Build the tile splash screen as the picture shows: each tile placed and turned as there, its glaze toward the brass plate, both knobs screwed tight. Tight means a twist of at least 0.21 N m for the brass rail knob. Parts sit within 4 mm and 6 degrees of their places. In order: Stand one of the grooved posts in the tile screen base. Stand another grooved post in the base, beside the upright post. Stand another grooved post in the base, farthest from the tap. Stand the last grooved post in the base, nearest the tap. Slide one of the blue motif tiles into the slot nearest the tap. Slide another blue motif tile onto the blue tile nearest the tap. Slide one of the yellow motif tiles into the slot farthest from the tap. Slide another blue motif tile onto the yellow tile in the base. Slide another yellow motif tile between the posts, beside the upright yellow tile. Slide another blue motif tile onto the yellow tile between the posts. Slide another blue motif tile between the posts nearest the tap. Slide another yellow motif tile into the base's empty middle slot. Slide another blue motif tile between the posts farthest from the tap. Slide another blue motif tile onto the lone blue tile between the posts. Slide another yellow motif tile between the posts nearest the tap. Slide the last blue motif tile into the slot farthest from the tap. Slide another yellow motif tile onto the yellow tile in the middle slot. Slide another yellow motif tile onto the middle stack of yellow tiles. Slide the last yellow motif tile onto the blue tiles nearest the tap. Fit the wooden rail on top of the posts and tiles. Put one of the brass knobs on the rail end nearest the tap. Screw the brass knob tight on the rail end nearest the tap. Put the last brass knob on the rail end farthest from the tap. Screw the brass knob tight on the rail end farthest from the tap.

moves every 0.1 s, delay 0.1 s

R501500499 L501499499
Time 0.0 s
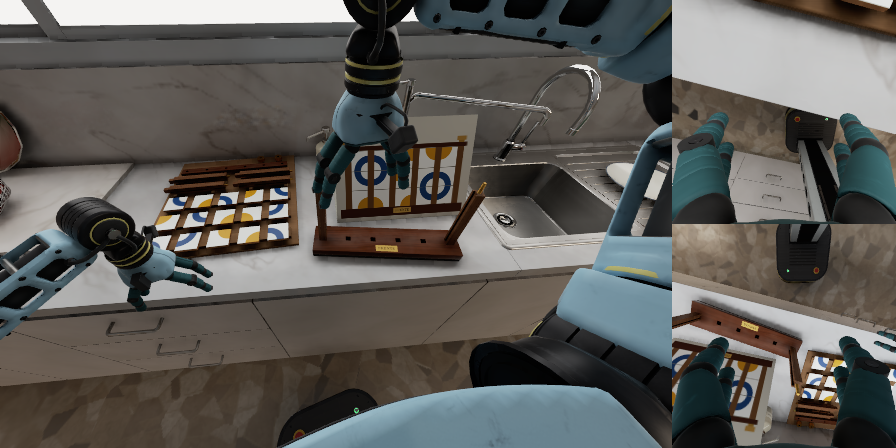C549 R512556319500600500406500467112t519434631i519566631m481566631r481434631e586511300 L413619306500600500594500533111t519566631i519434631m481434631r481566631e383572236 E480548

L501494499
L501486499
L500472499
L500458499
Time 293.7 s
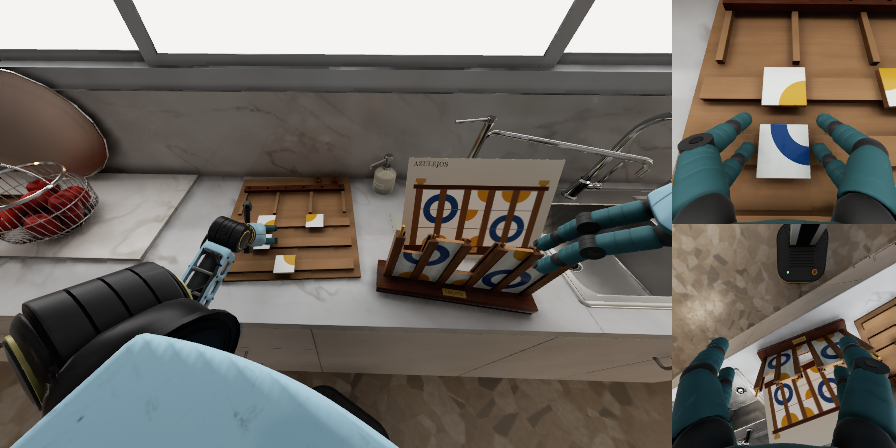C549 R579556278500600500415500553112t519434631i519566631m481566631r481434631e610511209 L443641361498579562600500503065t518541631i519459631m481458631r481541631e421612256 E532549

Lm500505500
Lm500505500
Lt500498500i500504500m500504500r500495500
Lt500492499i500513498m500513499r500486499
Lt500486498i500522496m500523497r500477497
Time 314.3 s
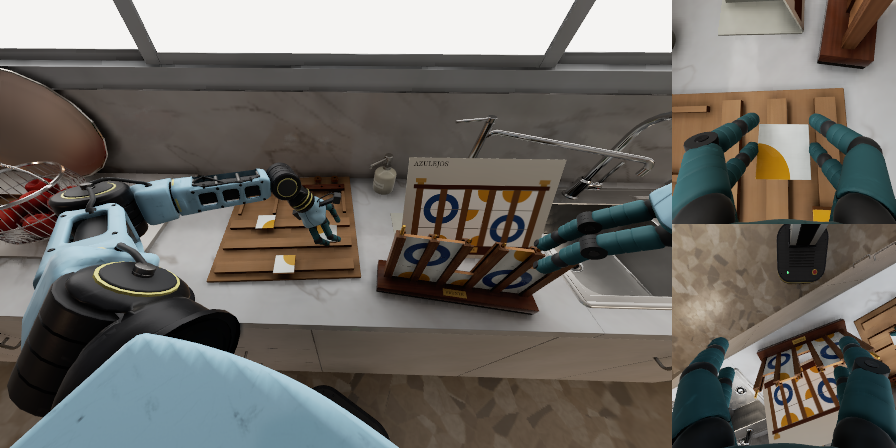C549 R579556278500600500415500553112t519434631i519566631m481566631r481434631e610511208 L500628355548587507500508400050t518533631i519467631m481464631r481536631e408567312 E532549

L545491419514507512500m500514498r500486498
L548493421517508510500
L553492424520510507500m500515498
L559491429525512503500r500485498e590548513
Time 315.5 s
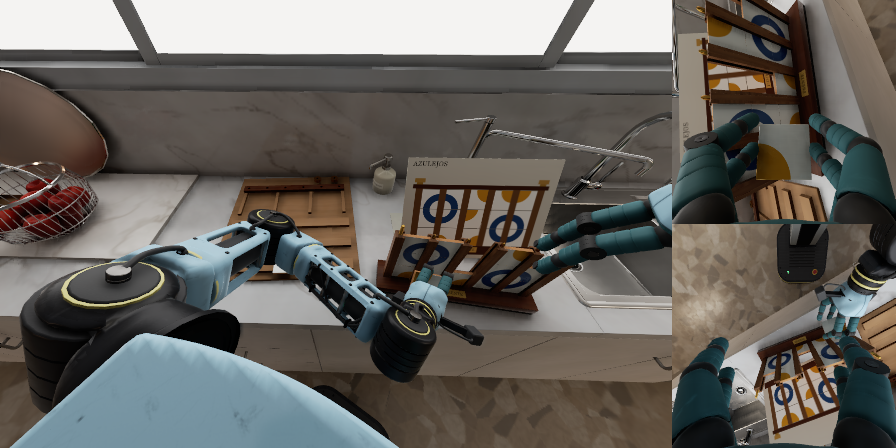C549 R579556278500600500415500553112t519434631i519566631m481566631r481434631e609511209 L556611301557555561479582446051t518534631i519467631m481465631r481536631e470590320 E532549

L557448517532507477500e529478501
L551451520529505479500m500518497r500481497e524479501
L541460523524504483500e517482501
L530474526519503487500e509486503
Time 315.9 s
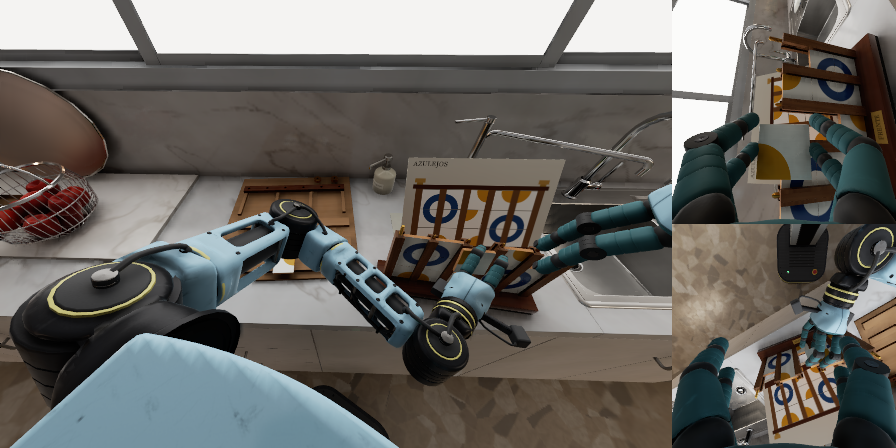C549 R579556278500600500415500553112t519434631i519566631m481566631r481434631e609511208 L576595305571515568499598480051t518534631i519467631m481465631r481536631e481583319 E532549

L519487527513502491500r500480496e502491504
L511499527508501495500m500519497
L505505522r500479496
L501505515
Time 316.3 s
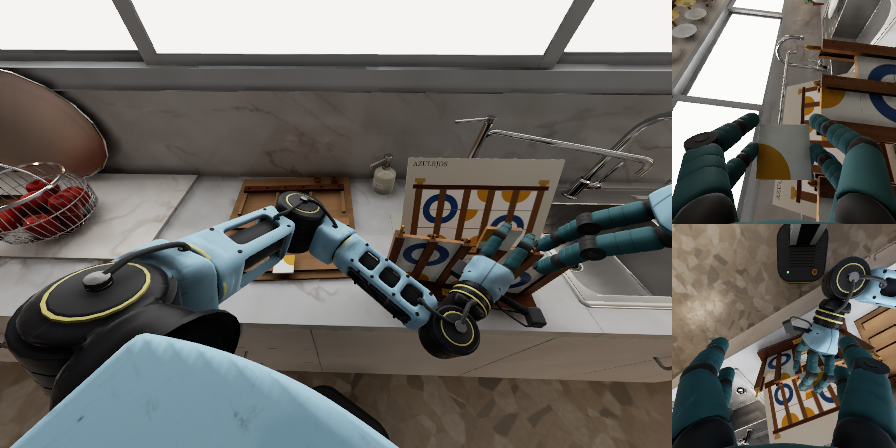C549 R579556278500600500415500553112t519434631i519566631m481566631r481434631e609511208 L584588312573494568511599497051t518534631i519467631m481465631r481536631e483579320 E532549

hold
Lm500520496r500478495
hold
hold
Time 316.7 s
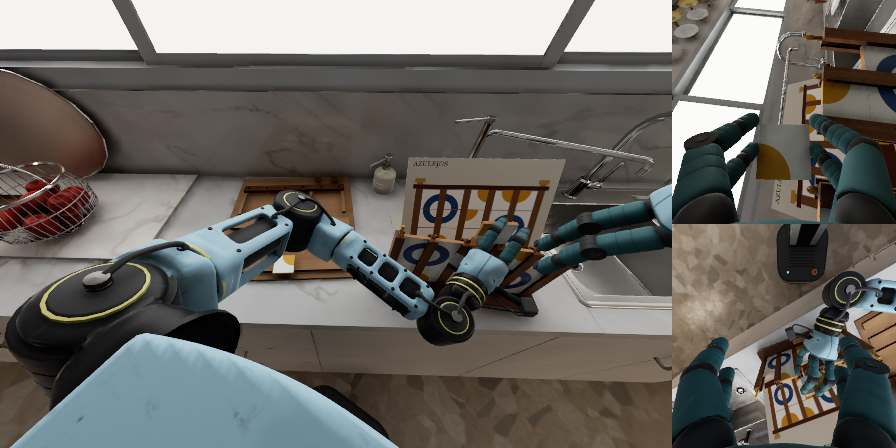C549 R579556278500600500415500553112t519434631i519566631m481566631r481434631e609511208 L585589316574493567511599498051t518534631i519467631m481465631r481535631e482579321 E532549

Lm500521496r500477495
hold
L497500501
Lm500522496
Lr500476495
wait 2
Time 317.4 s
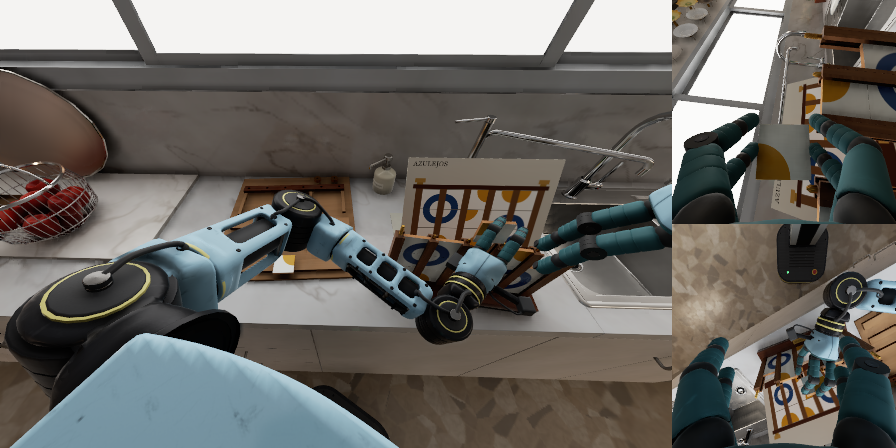C549 R579556278500600500415500553112t519434631i519566631m481566631r481434631e609511208 L585590317574493567511599498051t518534631i519467631m481465631r481535631e481580321 E532549

L498500499m500523495
L498502499r500475494
L497504499
L497504499500499500500m500524495
L497505499r500474494
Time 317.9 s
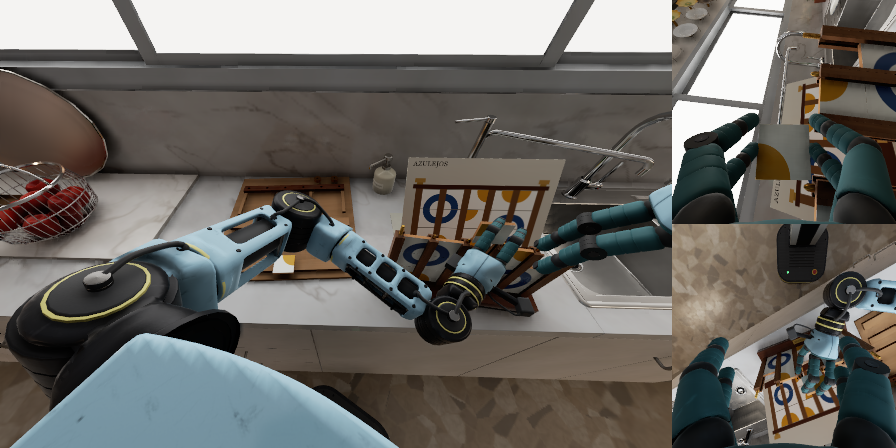C549 R579556278500600500415500553112t519434631i519566631m481566631r481434631e609511208 L585591316573493567511599498051t518534631i519467631m481465631r481535631e481580321 E532549

L497505499
L497505500
L498505500500500501500m500525494
L498506500500500502500r500473494
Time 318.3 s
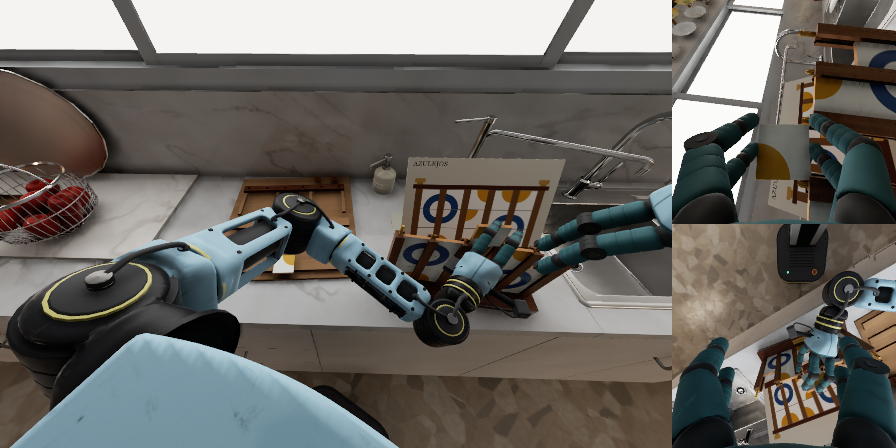C549 R579556278500600500415500553112t519434631i519566631m481566631r481434631e609511208 L584592316573493568511599498051t518534631i519467631m481465631r481535631e481581320 E532549

L499506499501500504500
L500506499501500505500m500526494
L500506499501500505500
L500506499501500505500
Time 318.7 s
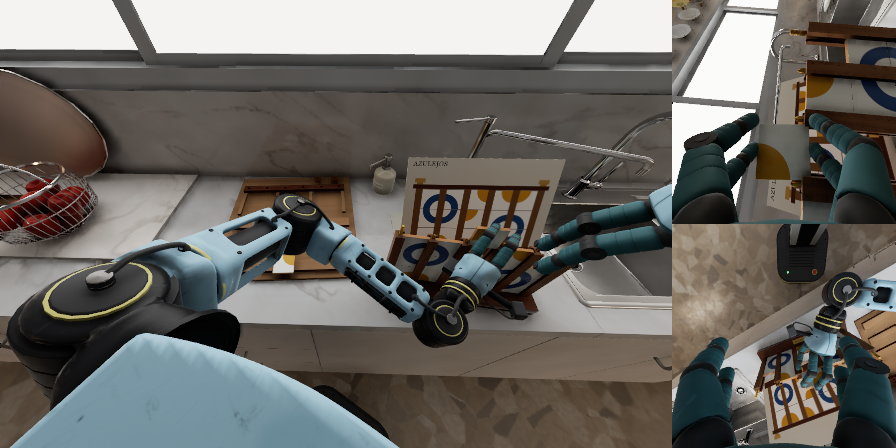C549 R579556278500600500415500553112t519434631i519566631m481566631r481434631e609511208 L584595316573496568507600499051t518534631i519467631m481465631r481535631e481581320 E532549

L500507499501500504500r500472493e502497500
L500507499501500504500m500527493
L500507499
L499505500500500503500
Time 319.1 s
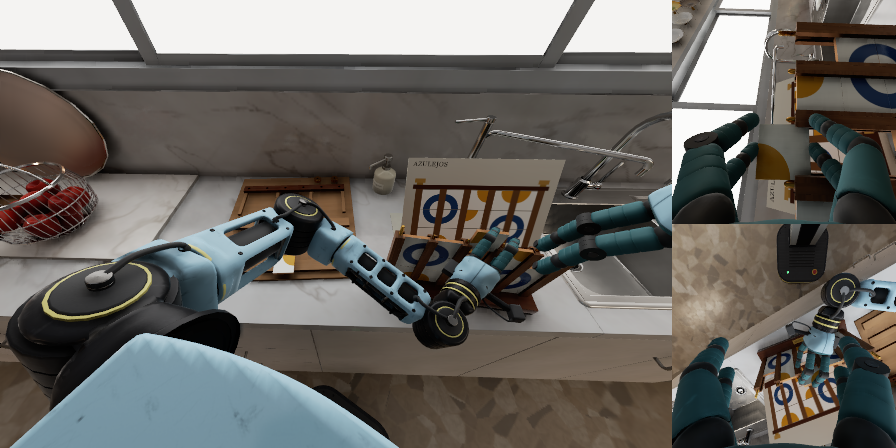C549 R579556278500600500415500553112t519434631i519566631m481566631r481434631e609511208 L585597316573499568502600500051t518534631i519467631m481465631r481535631e482581320 E532549

L499503500m500528493r500471493
hold
hold
L498500499t500502500i500498500m500527493r500472493
L498503499t500508500i500492500m500521496r500479496
